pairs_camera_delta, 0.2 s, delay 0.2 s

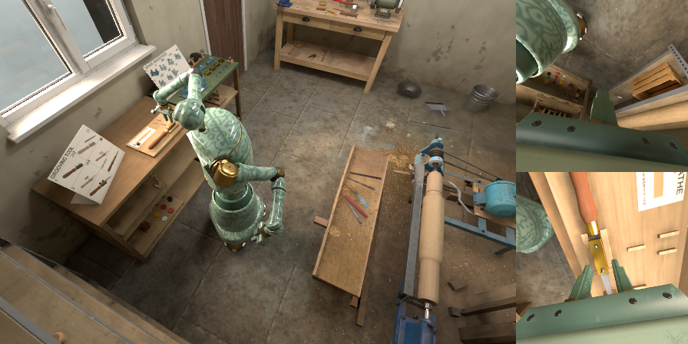R -655 -381 1803, 1 60 80, -90 -35 27, 35. L -24 375 1361, -51 51 69, -4 79 -61, 0. Base. Camera 2059, 0 -60 -80

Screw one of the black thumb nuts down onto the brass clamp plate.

R: position x=+6 y=-74 z=+45 rotation rx=+0.0 ry=+3.4 rz=+4.4 | L: position x=+0 y=+0 z=+0 | base forward=+0 left=+0 turn_left=+0.0
